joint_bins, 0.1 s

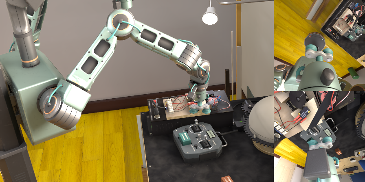R joints 132 -13 -37 94 -46 -38 -41, 567 -327 935, 0 0 -100, 80 -60 0, 40. L joints 162 -9 44 76 51 -82 -6, 459 -2 1230, 0 0 -100, 0 -100 0, 40. Torso joints 595. Camera -209 -1548 1925, 34 79 -52, 88 -46 -11

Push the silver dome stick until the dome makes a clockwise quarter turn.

136 125 127 135 126 124 127 255 128 128 128 128 128 128 128 255 128
